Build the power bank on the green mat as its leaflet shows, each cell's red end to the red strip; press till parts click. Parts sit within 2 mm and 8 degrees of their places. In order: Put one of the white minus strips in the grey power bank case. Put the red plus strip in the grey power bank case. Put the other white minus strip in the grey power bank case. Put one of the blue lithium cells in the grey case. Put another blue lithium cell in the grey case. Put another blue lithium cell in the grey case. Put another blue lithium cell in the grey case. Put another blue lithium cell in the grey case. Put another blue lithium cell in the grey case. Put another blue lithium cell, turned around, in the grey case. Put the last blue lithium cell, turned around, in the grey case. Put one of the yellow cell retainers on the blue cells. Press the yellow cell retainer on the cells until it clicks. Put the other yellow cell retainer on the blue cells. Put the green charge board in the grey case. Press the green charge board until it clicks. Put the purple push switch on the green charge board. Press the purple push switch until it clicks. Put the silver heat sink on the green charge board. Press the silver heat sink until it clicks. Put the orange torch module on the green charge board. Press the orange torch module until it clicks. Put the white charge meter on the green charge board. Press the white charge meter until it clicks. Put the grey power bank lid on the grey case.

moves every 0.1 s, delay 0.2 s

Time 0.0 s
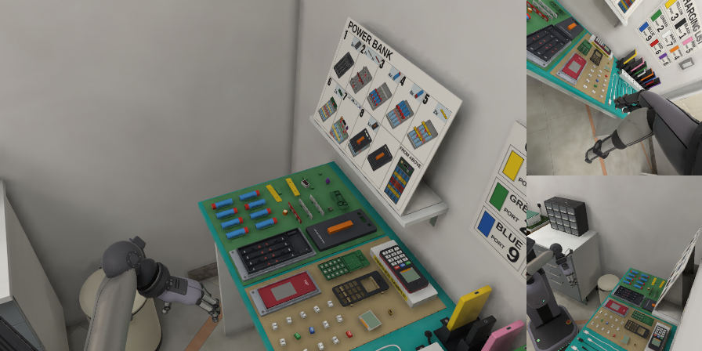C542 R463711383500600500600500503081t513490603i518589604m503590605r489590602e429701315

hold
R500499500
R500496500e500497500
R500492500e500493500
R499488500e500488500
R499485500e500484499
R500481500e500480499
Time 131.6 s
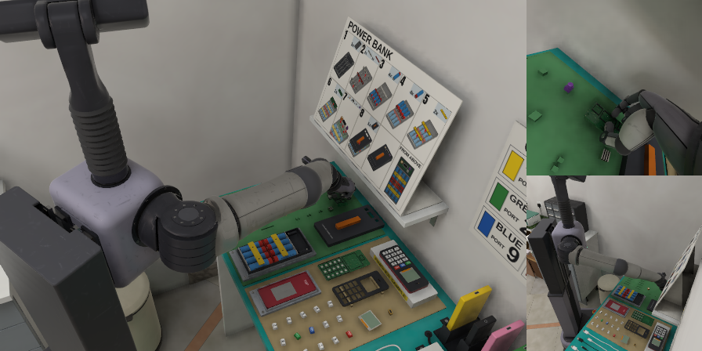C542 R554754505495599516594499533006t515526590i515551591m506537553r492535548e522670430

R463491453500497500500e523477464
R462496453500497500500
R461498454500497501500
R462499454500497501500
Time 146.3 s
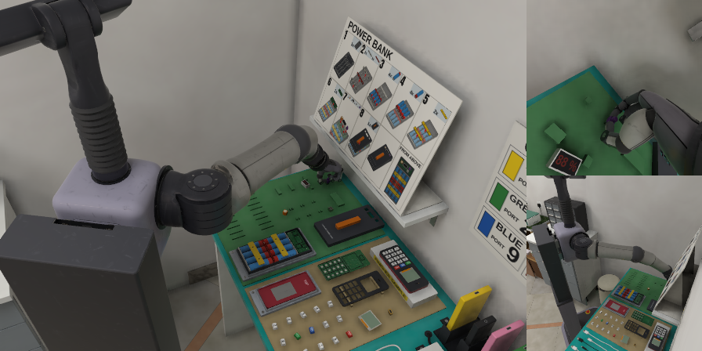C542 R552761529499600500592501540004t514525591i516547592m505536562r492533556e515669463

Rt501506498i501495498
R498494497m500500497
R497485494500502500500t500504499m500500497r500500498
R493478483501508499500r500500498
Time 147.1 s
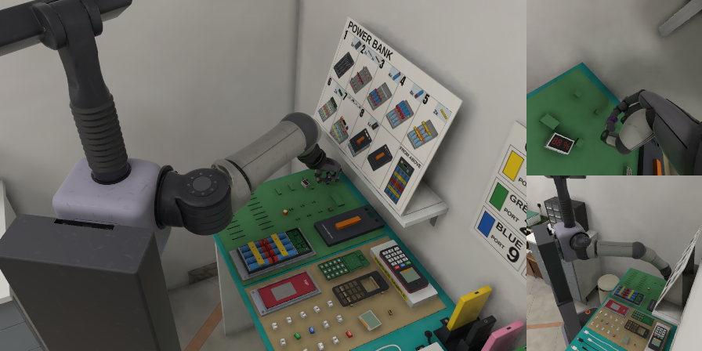C542 R548754520500600501598500522001t515528590i516546591m505536556r492534551e519657460

R479497446498545498500
R477499440498547498500
R476499437498548498500t501505498i501495497m500501499r500501499
R476499435498548498500
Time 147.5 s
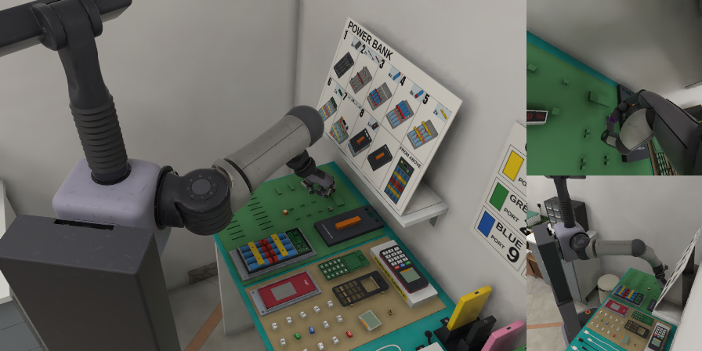C542 R541753501502600499595498469001t514528590i516546592m505536554r492534549e521653458

R476499435498548499500
R477500438498547499500m500501499r500501499
R479500443498544499500
R482501451498534499500
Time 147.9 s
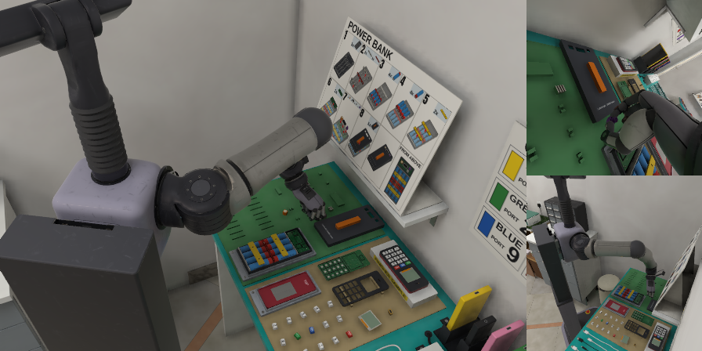C542 R533753478503600497562496422002t514527590i516546592m505538553r492535548e526652452

R485503461498520500500
R489504473r499501499
R493503486
hold
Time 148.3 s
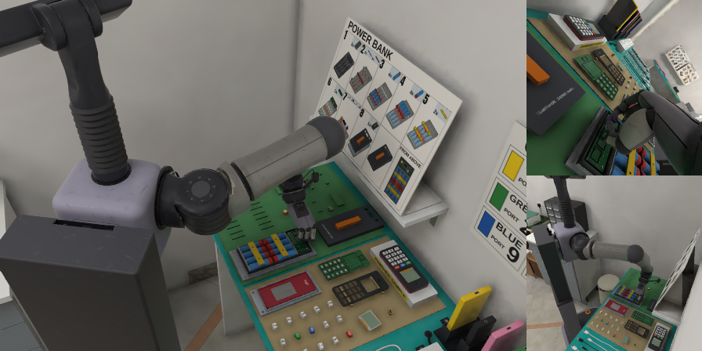C542 R528754463502600494535494407002t514527590i516546592m505538553r492536547e531652446

hold
hold
hold
hold
R500503500499501500500
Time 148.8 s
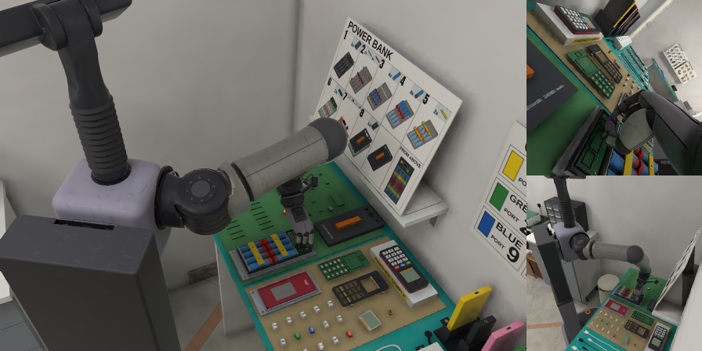C542 R527754462502600494535494407002t514527590i516546592m505538553r491536547e531652445

R501507500498501500500
R501509500
R500508499
R499505499
hold
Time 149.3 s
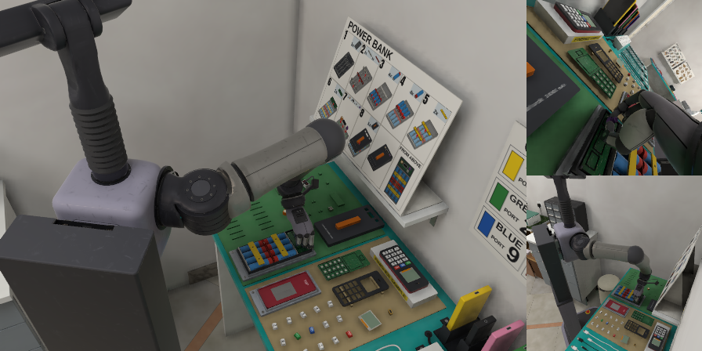C542 R528757462502600492534492406002t514527590i516546592m505538553r491536547e530655447

hold
hold
Rt500503499i500497498
R499499500t500501500i500499500
Rt500498500i500502500
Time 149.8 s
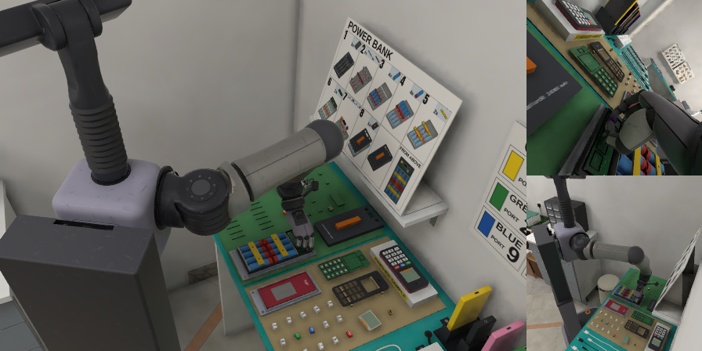C542 R528758461502600492534492406002t514527590i516546592m505538553r491536547e530655447

Rt500497500i500503500
Rt500497500i500503500
hold
R499497500t500498500
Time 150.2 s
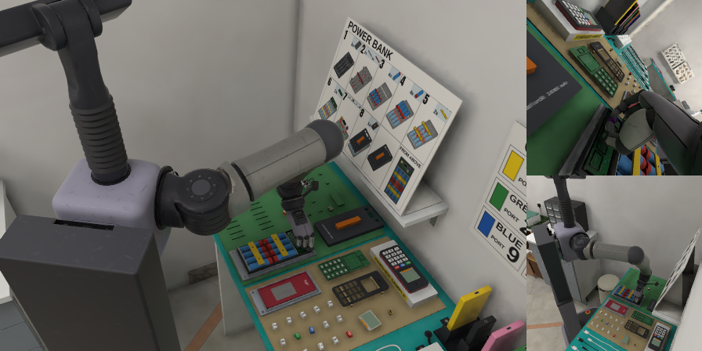C542 R528758461502600492534492406005t514526590i515548592m505538553r491536547e530655447

R499492500
R499488499502498500500t501500500i499503500m500499502r500499502
R499487498506495501500t500502500m500500505r500499504
R499490498508494502500t500503500m500500505r500499504
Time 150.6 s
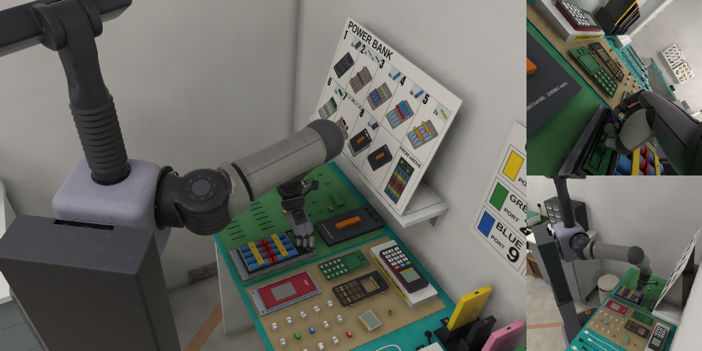C542 R528756462502600492535492406008t514524590i515550592m505538553r491536547e531653446

Rm500500505r500499505
Rm500500504r501499504
Rm500500502r501499504
Rm500500502
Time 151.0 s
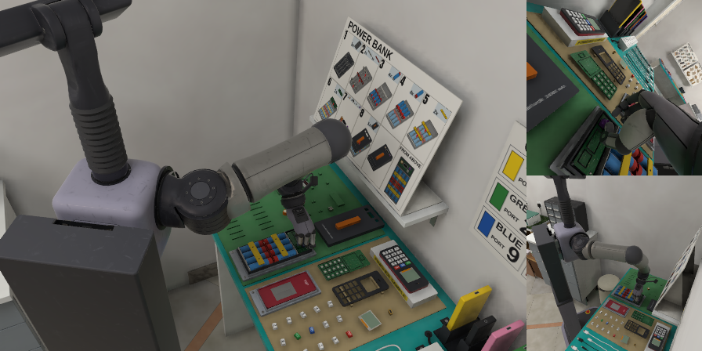C542 R528753461500600500540500408006t514526590i515553592m505537559r491534553e533651442

Rr500500502
Rt500504500i501494499m500499503
Rm500499502
Ri501495500
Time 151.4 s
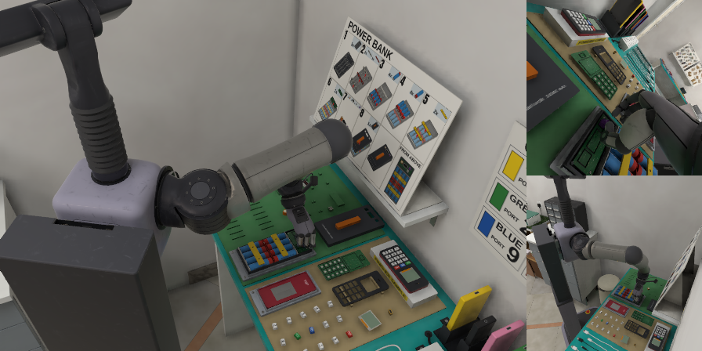C542 R528753461500600500540500408003t514528590i515550592m505537562r492534555e533651442

Rt500503500i500495500
Ri500495500
Rt500503500
Rt500503500
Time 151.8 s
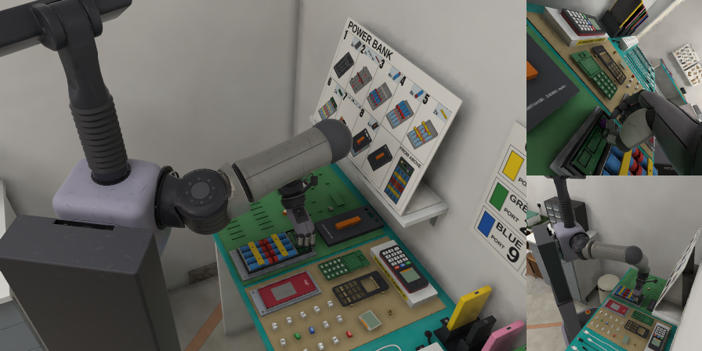C542 R528753461500600500540500408000t514531590i516545592m505536562r492534556e533651442

Rt500504500i500498500
Rt500504500
Rt500501499i500497499
R499501500t501502498i501496497m500500498r500500498
R499503500m500500497
R498505500i501497498r500500497
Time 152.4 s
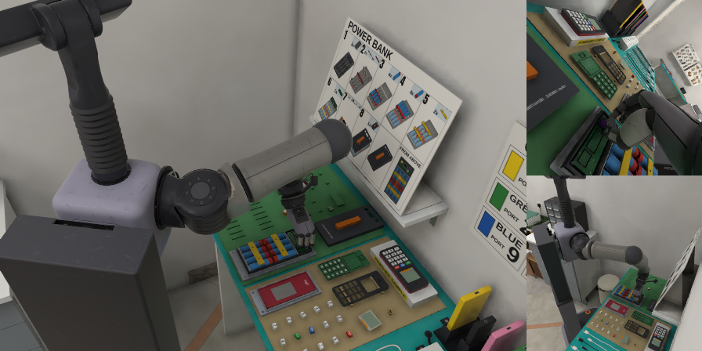C542 R528753461500600500540500408000t514534591i516543592m505536562r492534555e533651442

R498506500m500500498
R499507500t501505498i501495498m500500498r500500498
R499509499t501511495i501490494r500501498
R500510499t502516491i502486490m500500497r500500498
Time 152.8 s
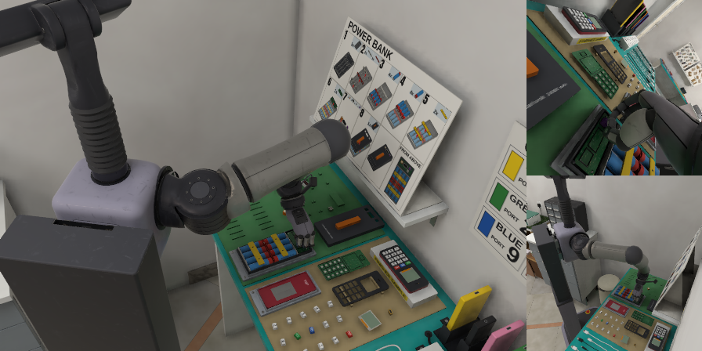C542 R527755462500600500540500408000t515534589i517542590m505536559r492534552e532651443

R500512500i502486491r500500498
R500514499m500500497r500500498
R500500500r500500498
Rm500500498r500501498
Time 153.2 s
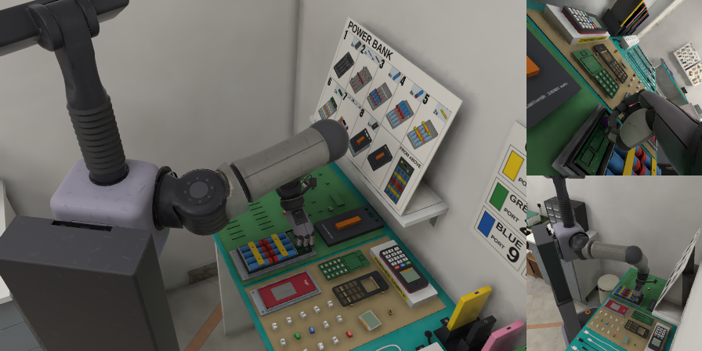C542 R527755462501600500540500408000t515534588i517542589m505536556r492534550e532652444

Rm500501498
Rr500501499
Rr500501499
hold
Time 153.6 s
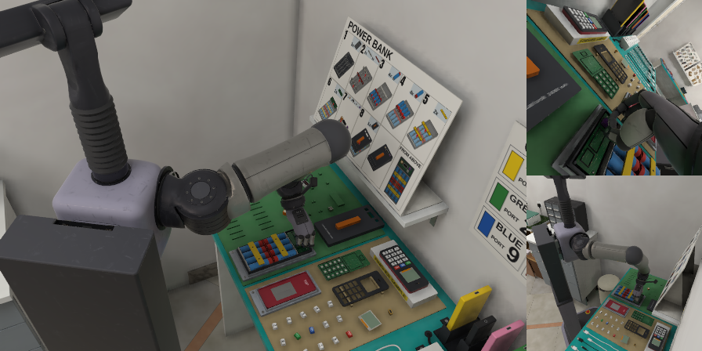C542 R528755462500600500540500408000t514535590i516542591m505537553r492536548e533651443

Rt503514491i503488491
R499501499t502506496i501496496m500500503r500499502
R499497500t501494500i499508500m500499506r500499504
R500488501t500488502i498514501m500498507r500498508
R504482508500499499500i498513502m500499506r500498506
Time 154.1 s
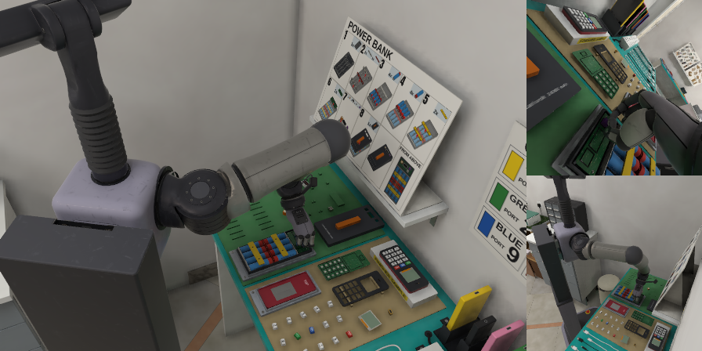C542 R528754462500600500540500408000t515534589i517543590m505537556r492535549e533651443

R513486524501498498500m500500504r500499504
R521494540502497496500t500497499i499503500m500501502
R526500550502497495500t500499499
R527503553503496494500
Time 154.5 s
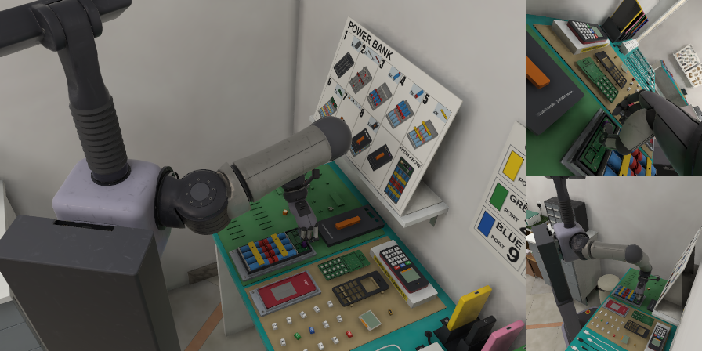C542 R532750469502600501542500409010t514523591i515556592m505536562r492534555e531650444

R527505553503496494500
R526507550503496494500
R522511543
R517515534502498498500
